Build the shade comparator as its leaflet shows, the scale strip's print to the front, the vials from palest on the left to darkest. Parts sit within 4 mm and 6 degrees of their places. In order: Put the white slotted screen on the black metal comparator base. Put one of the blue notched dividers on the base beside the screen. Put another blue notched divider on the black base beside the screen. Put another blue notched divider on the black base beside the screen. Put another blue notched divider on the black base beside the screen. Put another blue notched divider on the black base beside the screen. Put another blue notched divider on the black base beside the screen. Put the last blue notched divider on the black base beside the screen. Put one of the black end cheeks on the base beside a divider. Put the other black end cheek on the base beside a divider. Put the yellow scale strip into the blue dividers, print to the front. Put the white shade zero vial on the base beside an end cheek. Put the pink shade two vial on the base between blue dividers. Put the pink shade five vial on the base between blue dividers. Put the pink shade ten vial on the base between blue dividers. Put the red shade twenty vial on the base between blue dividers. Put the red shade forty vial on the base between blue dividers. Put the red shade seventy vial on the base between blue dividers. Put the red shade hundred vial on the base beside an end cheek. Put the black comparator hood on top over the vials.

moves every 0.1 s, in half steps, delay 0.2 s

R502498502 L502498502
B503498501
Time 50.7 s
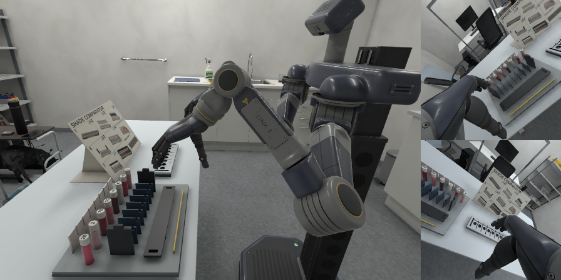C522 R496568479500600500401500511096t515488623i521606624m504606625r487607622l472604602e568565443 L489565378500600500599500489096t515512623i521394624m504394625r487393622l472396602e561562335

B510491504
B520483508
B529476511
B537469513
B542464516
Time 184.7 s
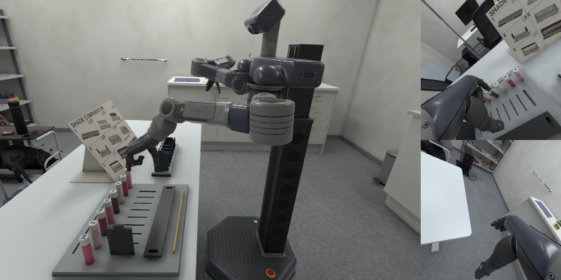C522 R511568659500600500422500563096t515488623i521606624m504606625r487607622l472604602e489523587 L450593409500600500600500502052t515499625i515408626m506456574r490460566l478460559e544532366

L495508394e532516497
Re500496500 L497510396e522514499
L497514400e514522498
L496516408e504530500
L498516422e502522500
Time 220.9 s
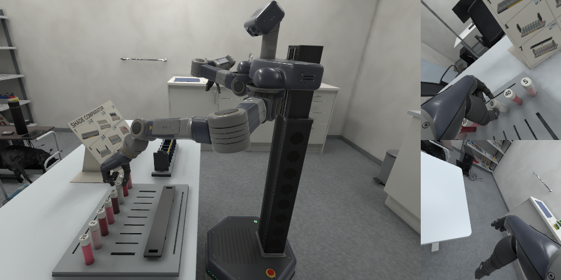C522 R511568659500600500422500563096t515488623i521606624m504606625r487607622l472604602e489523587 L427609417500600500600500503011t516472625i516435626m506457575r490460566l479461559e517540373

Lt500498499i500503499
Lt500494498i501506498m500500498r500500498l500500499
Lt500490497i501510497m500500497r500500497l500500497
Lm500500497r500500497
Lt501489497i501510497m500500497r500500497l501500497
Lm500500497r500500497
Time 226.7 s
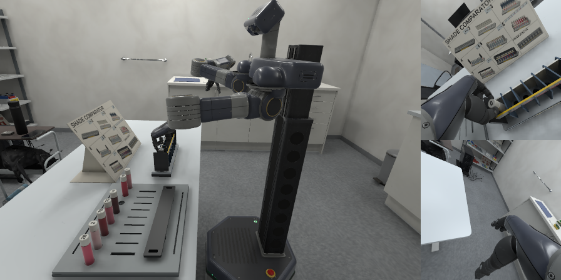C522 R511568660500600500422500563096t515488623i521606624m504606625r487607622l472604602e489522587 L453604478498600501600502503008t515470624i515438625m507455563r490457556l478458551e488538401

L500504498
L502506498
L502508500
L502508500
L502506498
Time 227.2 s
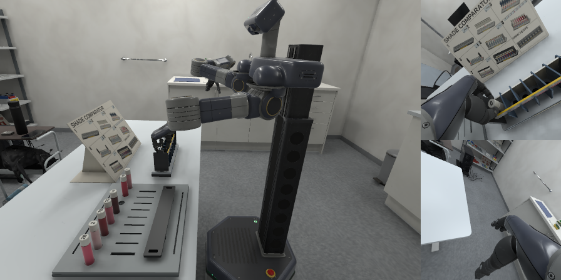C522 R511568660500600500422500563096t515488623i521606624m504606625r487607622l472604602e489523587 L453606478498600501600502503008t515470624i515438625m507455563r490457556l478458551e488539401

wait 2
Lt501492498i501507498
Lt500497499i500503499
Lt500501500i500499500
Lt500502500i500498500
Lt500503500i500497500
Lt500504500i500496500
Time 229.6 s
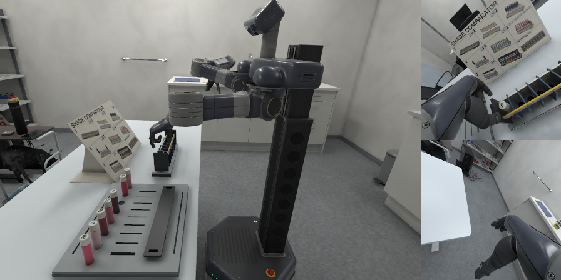C522 R511568660500600500422500563096t515488623i521606624m504606625r487607622l472604602e489523587 L452596473498600501600502503026t515482624i515425625m507457574r490460566l479461559e492533395

L481482401e572492428
L477488397e574492438
L477496397e573496446
L479500397e571502454
L479502397e565506464
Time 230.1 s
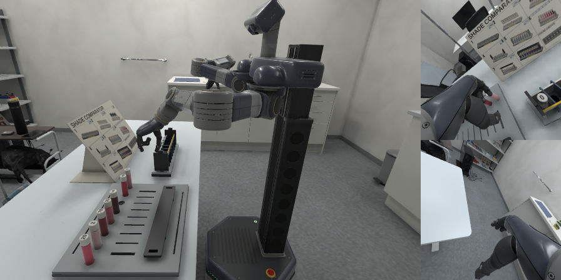C522 R511568659500600500422500563096t515488623i521606624m504606625r487607622l472604602e489523587 L446591446499600501600501503026t515482624i515425625m507457574r490460566l479461559e512530377

L479506399e561504470
L479508399
L479508397498500500500
L479510399e538510485
L479512399e532508489
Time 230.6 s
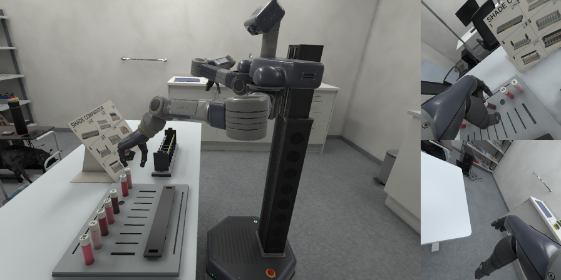C522 R511568659500600500422500563096t515488623i521606624m504606625r487607622l472604602e489523587 L439593418499600501600501503026t515482624i515425625m507457574r490460566l479461559e528532369

L479512399500500500500
L479514399
L479514399
L481516403498500500500e498524500
L480516407e494520502
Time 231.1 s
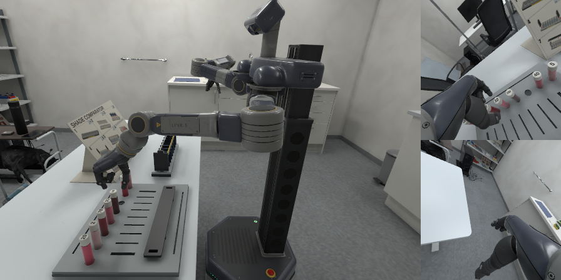C522 R511568659500600500422500563096t515488623i521606624m504606625r487607622l472604602e489523587 L433597389500600501600500503026t515482624i515425625m507457574r490460566l479461559e535538367

L484518422e486524504
L488520440e490522504
L493518462
L499518478
hold
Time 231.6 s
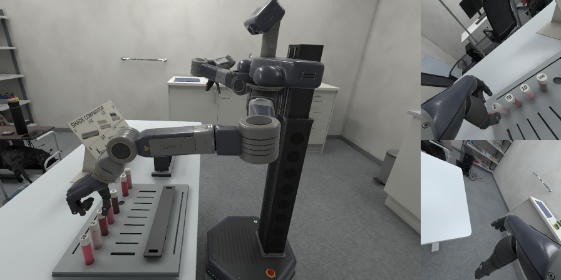C522 R511568659500600500422500563096t515488623i521606624m504606625r487607622l472604602e489523587 L429603370500600501600500503026t515482624i515425625m507457574r490460566l479461559e533544368

L500502498
hold
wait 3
L502498502
L502496502
hold
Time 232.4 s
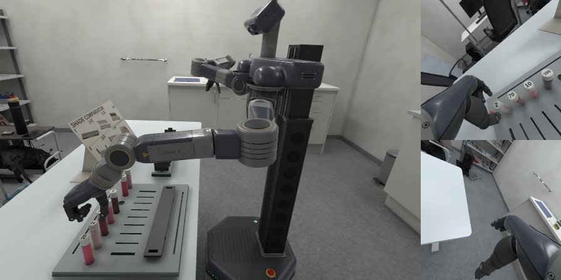C522 R511568659500600500422500563096t515488623i521606624m504606625r487607622l472604602e489523587 L428604369500600500600500503026t515482624i515425625m507457574r490460566l479461559e532545368

hold
hold
L504512500t500495500i500505500
L504524502
L502526502t500495500i500505500
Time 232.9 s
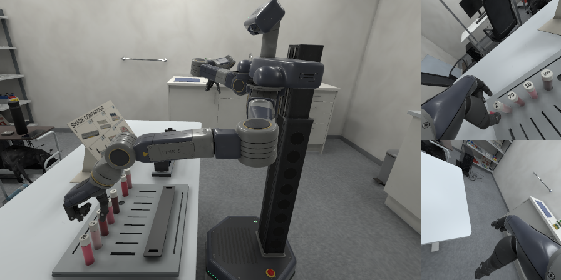C522 R511568659500600500422500563096t515488623i521606624m504606625r487607622l472604602e489523587 L429605369500600500600500503025t515481624i515426625m507457574r490460566l479461559e532545368

L500518500t500496500i500505500
L502510500t500496500i500505500
L502502500500502500500t500496500i500505500
Lt500496500i500506500
Lt500496500i500506500
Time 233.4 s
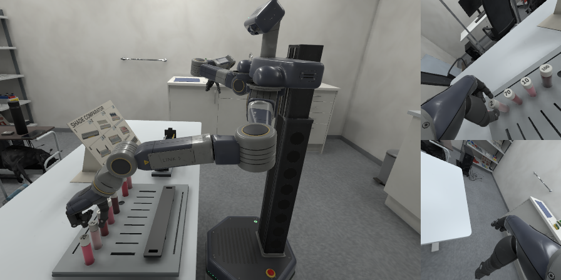C522 R511568659500600500422500563096t515488623i521606624m504606625r487607622l472604602e489523587 L429609369500600500600500502013t515474624i515434626m507457574r490460566l479461559e532548368

Lt500496500i500506500
Lt500499499i500502499
Lt500495499i501506498m500500499r500500499
Lt501490497i502510496m500500497r500500497l500500498
Lt501489497l501500497
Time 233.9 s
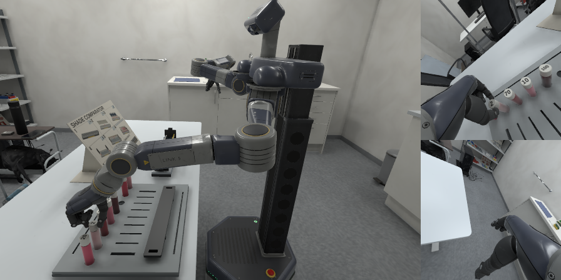C522 R511568659500600500422500563096t515488623i521606624m504606625r487607622l472604602e489523587 L428609369500600500600500502009t515472624i515438625m507457574r490460565l479461559e532548368

Lm500500497r500500497
Lm500500497r500500497l501499497
Lm500500497
L502496500m500500497r500500497l500500498
L502482500m500500497r500499497l500500498
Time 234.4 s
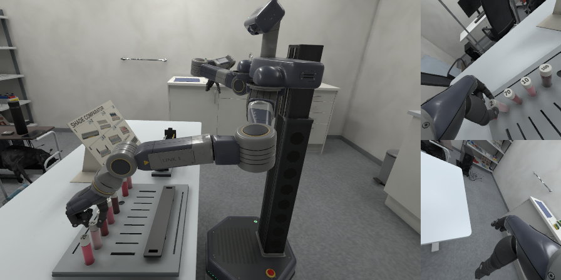C522 R511568659500600500422500563096t515488623i521606624m504606625r487607622l472604602e489523587 L428609369500600500600500502008t515471624i516439625m507457569r490460561l479460555e532548368

L502466500
L504446504m500500497r500499498l500499498e502466496
L504428508e500456498
L506410516e500452498
L507400528m500499498r500499499l500499499e498444500
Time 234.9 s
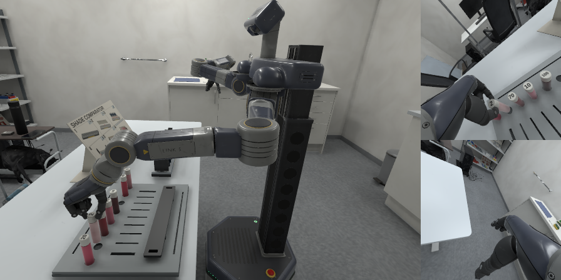C522 R511568659500600500422500563096t515488623i521606624m504606625r487607622l472604602e489522587 L429598370500600500600500502008t515471624i516439625m507456565r490459557l479460552e533542367

L511404542e502444502
L512408558e504446504
L516422572r499499499e502450506
L520434585e498464506
L522448593502500498500e488484506
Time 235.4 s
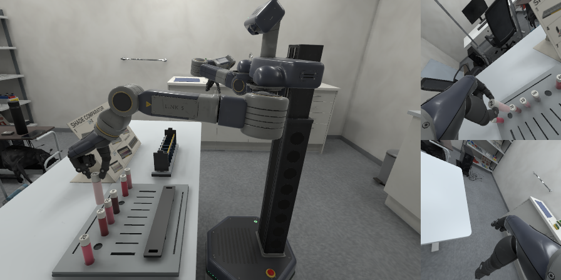C522 R511568659500600500422500563096t515488623i521606624m504606625r487607622l472604602e489523587 L431573384500600500600500502008t515471624i516439625m507455563r490458556l478459551e534526368

L523462599e480502505
L523474603e474502507
L523484603e462508511
L523492605e452522513
L523498607e448518517
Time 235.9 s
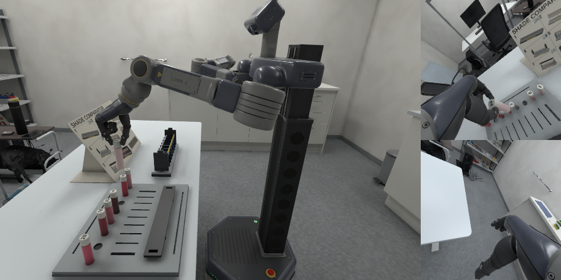C522 R511568659500600500422500563096t515488623i521606624m504606625r487607622l472604602e489523587 L437563411500600500600500502008t515471624i516439625m507455563r490458556l478459551e529525370

L523502605e443504524
L525506605e435514530
L525512605
L523516605
L523518605
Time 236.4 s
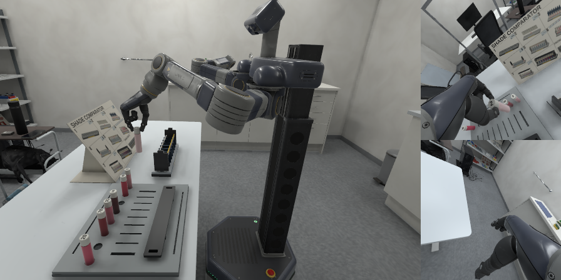C522 R511568660500600500422500563096t515488623i521606624m504606625r487607622l472604602e489523587 L443565441500600501600500502008t515471624i516439625m507455563r490458556l478459551e513529377

L525520605e432486558
L525526601e434490566
L523530599e436496572
L521538595e440504576
L520542587e446514579
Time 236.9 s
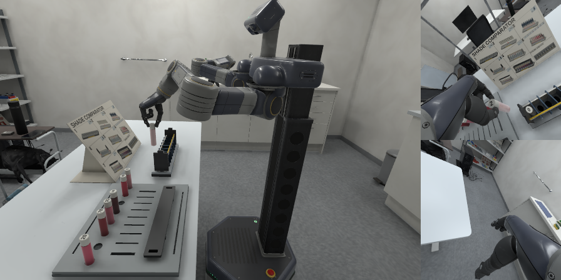C522 R511568660500600500422500563096t515488623i521606624m504606625r487607622l472604602e489523587 L449572470501600500600499502008t515471624i516439625m507455563r490458556l478459551e494526394

L518548569e460518561
L513550546e475520541
L507542522
L506530508
L504514500
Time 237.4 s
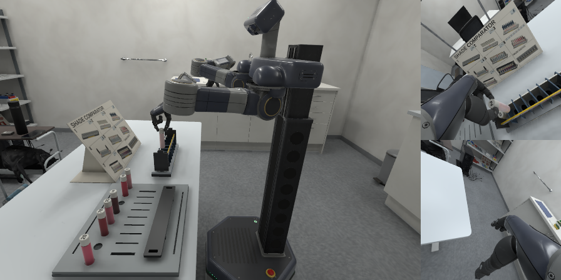C522 R511568660500600500422500563096t515488623i521606624m504606625r487607622l472604602e489523587 L452585487501600500600499502008t515471624i516439625m507455563r490458556l478459551e484531408

hold
hold
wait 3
Lt502490498r500499500
L502500496
hold
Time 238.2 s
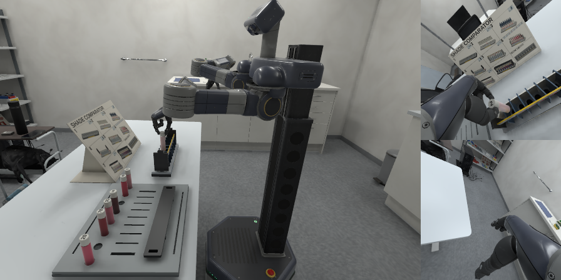C522 R511568660500600500422500563096t515488623i521606624m504606625r487607622l472604602e489523587 L452587487501600501600499502008t515471624i516439625m507456563r490458556l478459551e484532409

hold
hold
L500510498500500498500
L500524498
L502536498500500498500
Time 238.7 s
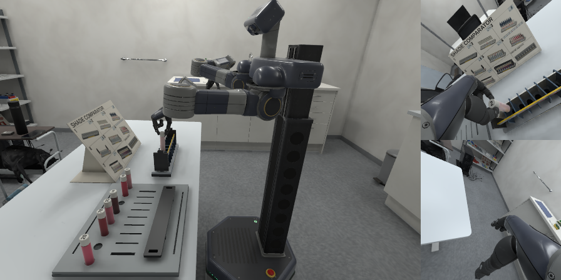C522 R511568660500600500422500563096t515488623i521606624m504606625r487607622l472604602e489523587 L452587487501600501600499502008t516471624i516439625m507456563r490457556l478459551e484533408

L502546498e498518500
L502548498
L502546498
L502536498
L502524498
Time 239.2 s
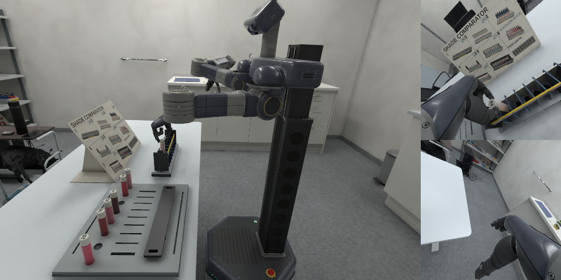C522 R511568660500600500422500563096t515488623i521606624m504606625r487607622l472604602e489523587 L452599487502600500600498502008t516471624i516439625m507456563r490457556l478459551e483539409

hold
hold
hold
L502500498
L500504498
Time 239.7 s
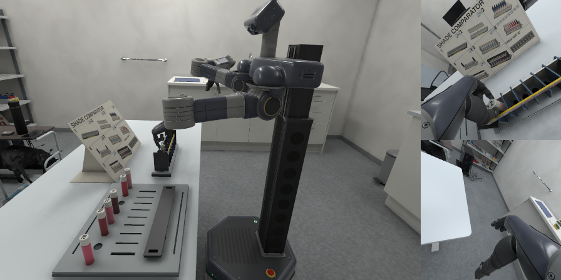C522 R511568660500600500422500563096t515488623i521606624m504606625r487607622l472604602e489523587 L452603487502600501600498502008t516471624i516439625m507456563r490457556l478459551e483541409

L500504498
L502504496
L502504496
L502504498
L502506500
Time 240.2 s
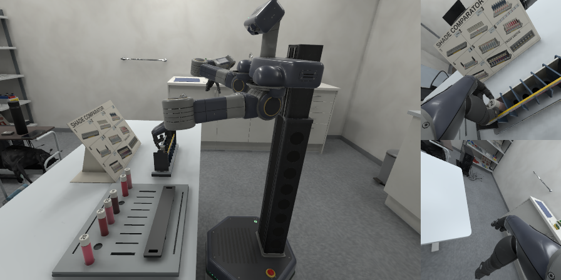C522 R511568660500600500422500563096t515488623i521606624m504606625r487607622l472604602e489523587 L452605487502600500600498502008t516471624i516439625m507456563r490457556l478459551e483542409

L502508500
L502508500
L502508498
L502504498
L502500498
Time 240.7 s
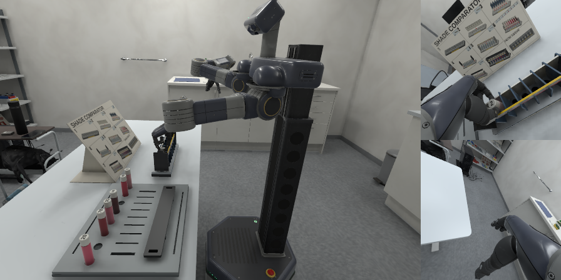C522 R511568660500600500422500563096t515488623i521606624m504606625r487607622l472604602e489523587 L452607487502600500600498502008t516471624i516439625m507456563r490457556l478459551e483543409

hold
Lt500490497i501509498
hold
Lt500495499i501505499
Lt500501500i500501499
Lt500502500i500499499
Lt501503500i500498500
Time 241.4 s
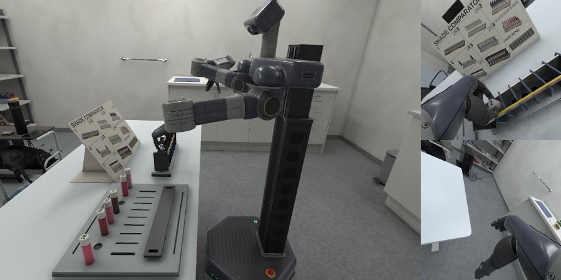C522 R511568660500600500422500563096t515488623i521606624m504606625r487607622l472604602e489523587 L452607487502600500600498502009t516471624i516438626m507456563r490457556l478459551e483543409

Lt501503500i500496500
Lt500507500i500492500m500501503r500501502l500501501
Lt499508500i499490500m500501506r500500504l501503503
Lr500501504l501502505
Lm499500506
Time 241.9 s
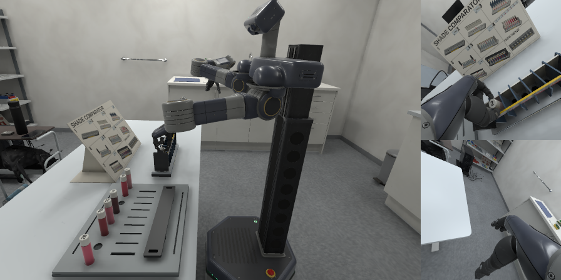C522 R511568660500600500422500563096t515488623i521606624m504606625r487607622l472604602e489523587 L452607487502600500600498502018t516477624i516431625m507456564r490458557l478459552e483543409

Li500498500m499500506r500503504
Lr500502504l500500502
Lr500501504
Ll500500502
Lr500500502
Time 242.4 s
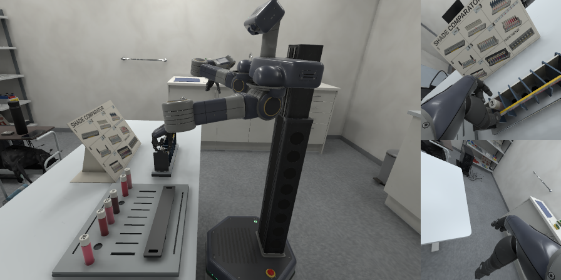C522 R511568660500600500422500563096t515488623i521606624m504606625r487607622l472604602e489523587 L452607487502600500600498502026t515482624i515425625m506457573r490460564l478461557e483543409

L502492498m500500501l501500502
L502476498e500482498
L500460494e500470498
L494452486
L487454470
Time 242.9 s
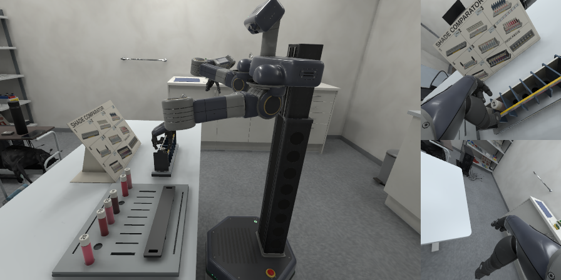C522 R511568660500600500422500563096t515488623i521606624m504606625r487607622l472604602e489522587 L452602487502600501600498502026t515482624i515425625m506457574r490460566l479461560e483539409

L473460447
L464474429
L456488415500500502500e542490437
L450498409e544496441
L450506409e543502447
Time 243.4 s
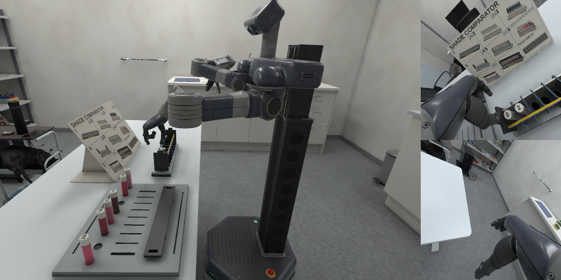C522 R511568660500600500422500563096t515488623i521606624m504606625r487607622l472604602e489523587 L444594471502600500600498502026t515482624i515425625m506457574r490460566l479461560e491535395

L454514411500500502500
L454518413
L460520423500498502500
L468524437e520510483
L479526455
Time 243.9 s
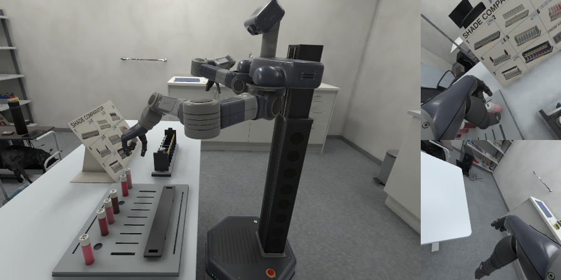C522 R511568660500600500422500563096t515488623i521606624m504606625r487607622l472604602e489523587 L430598447501600500600499503026t515482624i515425625m506457574r490460566l479461560e503538383

L489524476
L496518490
L500508496
hold
hold
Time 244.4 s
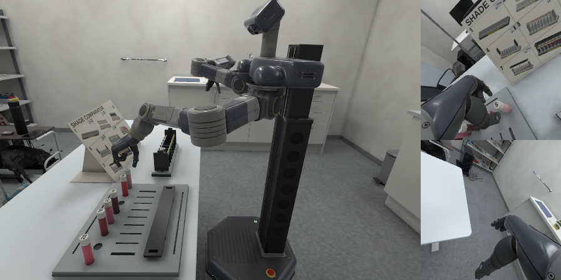C522 R511568660500600500422500563096t515488623i521606624m504606625r487607622l472604602e489523587 L427604441501600500600499503026t515482624i515425625m506457574r490460566l479461560e505541382

hold
hold
L502498500
hold
L502498500
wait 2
L502512500t500495500i500504500
L500524500500502502500
L500524500i500504500
L502520498t500496500i500504500
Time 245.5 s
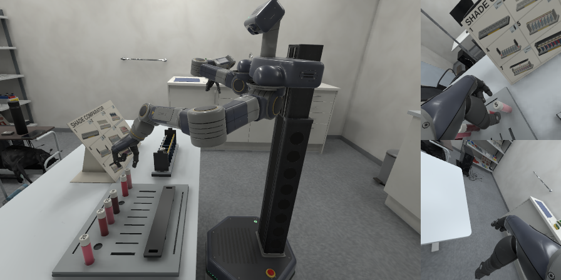C522 R511568660500600500422500563096t515488623i521606624m504606625r487607622l472604602e489523587 L427605441500600500600500503023t515480624i515426625m506457574r490460566l479461560e504543382

Li500504500
L502502498t500496500i500504500
Lt500496500i500505500
Lt500496500
Lt500496500i500505500
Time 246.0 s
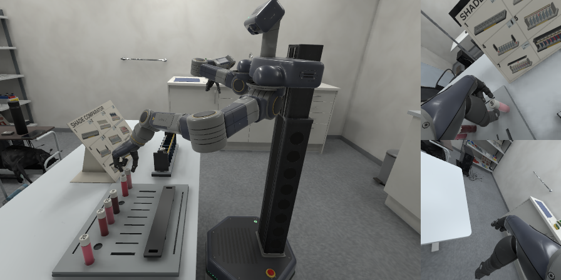C522 R511568660500600500422500563096t515488623i521606624m504606625r487607622l472604602e489522587 L427609441500600500600500502015t515474624i515432625m506457574r490460566l479461560e505544382

Lt500496500i500505500
Lt499496500i500505500
Lt500498499i500503499
Lt501493498i501506498m500500498r500499498l500500498
Lt501490497i501509497m500500497r500500497
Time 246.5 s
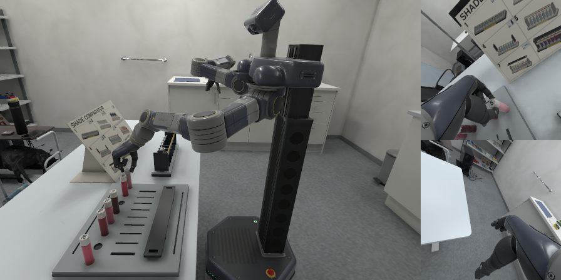C522 R511568660500600500422500563096t515488623i521606624m504606625r487607622l472604602e489523587 L427609441500600500600500502009t515470625i515436626m506457574r490460566l479461560e505544382

Lm500500497r500500497l501500497
Lt501490497i501510497m500500497r500500497
L502496500m500500497r500500497l501499497
L502484500m500500497r500500497
L502470500m500500497r500500497l500500498e496478502
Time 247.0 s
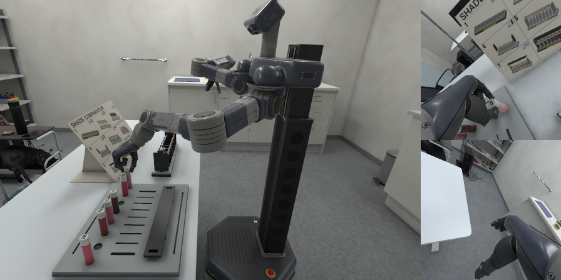C522 R511568660500600500422500563096t515488623i521606624m504606625r487607622l472604602e489523587 L427609441500600500600500502007t515469624i515437625m506457571r490460562l479461556e504544382

L504454500m500500497r500499497l500500498e496468502
L506438506e496466500
L513426520m500500497r500499498l500499498e494462506
L519422537e488460512
L527428555m500500497r500499498e479460521
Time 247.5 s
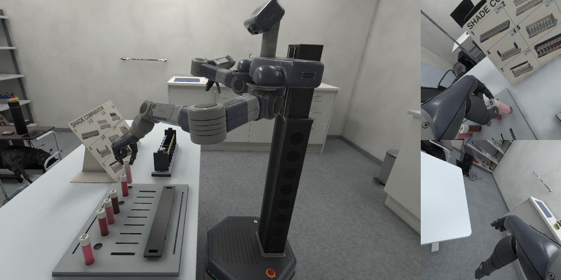C522 R511568660500600500422500563096t515488623i521606624m504606625r487607622l472604602e489522587 L427597443500600500600500502007t515469624i515437625m506456566r490459558l479460553e504536382

L534438567e473462529
L538450575t500491498m500499499l500499499e467464539
L540458581r499499499
L542468585
L542476585e458480559
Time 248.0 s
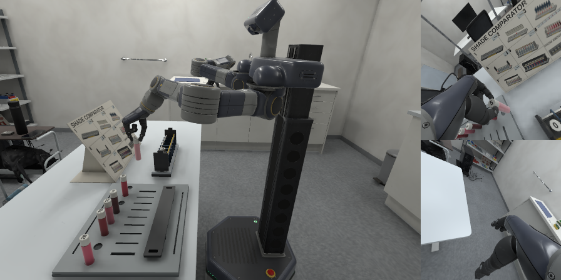C522 R511568660500600500422500563096t515488623i521606624m504606625r487607622l472604602e489523587 L435580460499600500600501502008t515469624i515437625m506456563r490458556l478459551e497526391

L544486587e458482567
L544496587500500498500e460488569
L542508581e464496569
L536520571
L529534553
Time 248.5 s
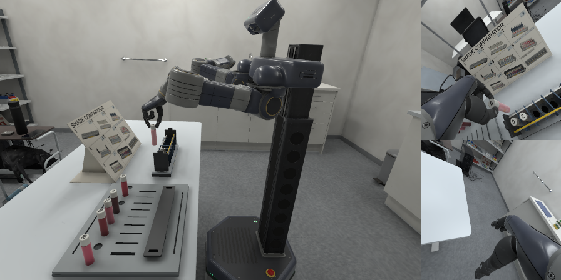C522 R511568660500600500422500563096t515488623i521606624m504606625r487607622l472604602e489523587 L447576485500600500600500502008t515470624i515437625m506455563r490458556l478458551e485522409

L519542535502500500500
L510536516
L506526504
L504512500
hold
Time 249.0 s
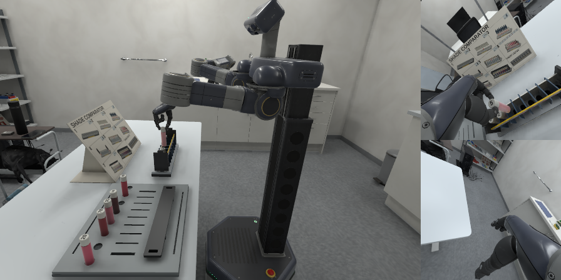C522 R511568660500600500422500563096t515488623i521606624m504606625r487607622l472604602e489523587 L452585496500600500600500502008t515470624i515437625m506455563r490458556l478458551e481527418

hold
hold
L502510498e500498502
L502524496500500502500
L502538496
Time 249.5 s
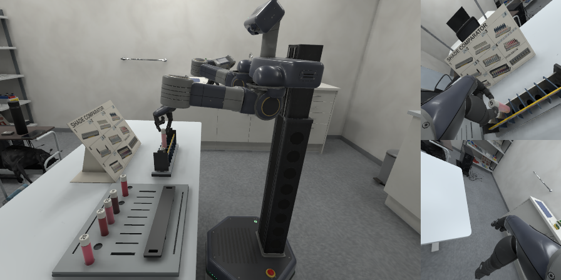C522 R511568660500600500422500563096t515488623i521606624m504606625r487607622l472604602e489523587 L452587497500600500600500502008t515470624i515437625m506455563r490458556l478458551e481527418

L502548498502500502500
L502550498
L504546498e496522508
L504534498
L502522498
